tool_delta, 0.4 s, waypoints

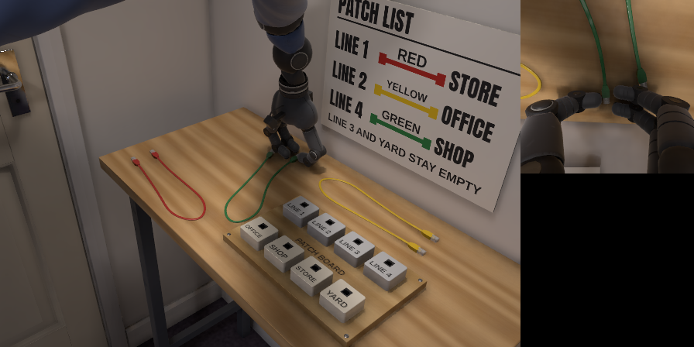R 87 602 974, 9 99 15, -68 -5 73, 16, tips 0 -20 158, 15 18 159, -15 18 160. Base. Camera 605, 0 55 83, 100 -1 0

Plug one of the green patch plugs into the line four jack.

R501500499499500500501t500500500i500501501m500500500 B500500500
